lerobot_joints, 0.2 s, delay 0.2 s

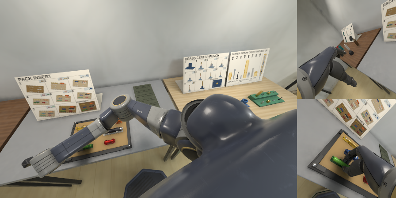R joints -19 70 -92 65 39 -95 113, 467 127 33, -1 0 -100, 90 -44 -1, 9, tips 15 33 124, 23 57 125, 7 57 125, -10 43 56, -22 42 51. L joints 20 36 13 118 -2 -94 -8, 484 427 254, 33 18 -93, -82 -43 -37, 96, tips 15 12 123, 21 -106 124, 4 -106 125, -13 -107 122, -28 -104 102. Torso joints 626. Base. Head -40 48. Camera 95 -48 625, 51 -43 -74, -64 -77 0
{"right_j1.pos": -19.2, "right_j2.pos": 70.4, "right_j3.pos": -91.6, "right_j4.pos": 65.0, "right_j5.pos": 38.8, "right_j6.pos": -95.1, "right_j7.pos": 113.3, "right_grip.pos": 9, "right_thumb_x.pos": 14.8, "right_thumb_y.pos": 33.5, "right_thumb_z.pos": 124.2, "right_index_x.pos": 23.2, "right_index_y.pos": 57.2, "right_index_z.pos": 124.8, "right_middle_x.pos": 7.3, "right_middle_y.pos": 56.8, "right_middle_z.pos": 124.7, "right_ring_x.pos": -10.5, "right_ring_y.pos": 42.9, "right_ring_z.pos": 56.0, "right_little_x.pos": -21.7, "right_little_y.pos": 41.7, "right_little_z.pos": 50.9, "left_j1.pos": 20.0, "left_j2.pos": 35.7, "left_j3.pos": 13.4, "left_j4.pos": 118.3, "left_j5.pos": -1.5, "left_j6.pos": -94.2, "left_j7.pos": -8.4, "left_grip.pos": 100, "left_thumb_x.pos": 15.0, "left_thumb_y.pos": 12.0, "left_thumb_z.pos": 123.1, "left_index_x.pos": 21.1, "left_index_y.pos": -105.7, "left_index_z.pos": 124.2, "left_middle_x.pos": 4.0, "left_middle_y.pos": -106.2, "left_middle_z.pos": 125.3, "left_ring_x.pos": -12.5, "left_ring_y.pos": -106.9, "left_ring_z.pos": 121.5, "left_little_x.pos": -28.1, "left_little_y.pos": -104.4, "left_little_z.pos": 102.2, "t1.pos": 625.7, "forward.pos": 0.0, "left.pos": 0.0, "turn_left.pos": 0.0, "pan.pos": -40.0, "tilt.pos": 47.9}

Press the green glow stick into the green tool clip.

{"right_j1.pos": -19.2, "right_j2.pos": 70.9, "right_j3.pos": -92.8, "right_j4.pos": 64.8, "right_j5.pos": 39.7, "right_j6.pos": -94.4, "right_j7.pos": 113.9, "right_grip.pos": 10, "right_thumb_x.pos": 14.8, "right_thumb_y.pos": 32.2, "right_thumb_z.pos": 124.3, "right_index_x.pos": 23.2, "right_index_y.pos": 58.4, "right_index_z.pos": 124.8, "right_middle_x.pos": 7.2, "right_middle_y.pos": 58.0, "right_middle_z.pos": 124.7, "right_ring_x.pos": -10.7, "right_ring_y.pos": 43.1, "right_ring_z.pos": 55.8, "right_little_x.pos": -21.3, "right_little_y.pos": 41.7, "right_little_z.pos": 50.8, "left_j1.pos": 19.9, "left_j2.pos": 35.6, "left_j3.pos": 13.4, "left_j4.pos": 118.2, "left_j5.pos": -1.5, "left_j6.pos": -94.1, "left_j7.pos": -8.4, "left_grip.pos": 100, "left_thumb_x.pos": 15.0, "left_thumb_y.pos": 12.0, "left_thumb_z.pos": 123.1, "left_index_x.pos": 21.1, "left_index_y.pos": -105.7, "left_index_z.pos": 124.2, "left_middle_x.pos": 4.0, "left_middle_y.pos": -106.2, "left_middle_z.pos": 125.3, "left_ring_x.pos": -12.6, "left_ring_y.pos": -106.9, "left_ring_z.pos": 121.5, "left_little_x.pos": -28.2, "left_little_y.pos": -104.4, "left_little_z.pos": 102.2, "t1.pos": 626.2, "forward.pos": 0.1, "left.pos": -0.1, "turn_left.pos": 0.0, "pan.pos": -39.9, "tilt.pos": 47.9}
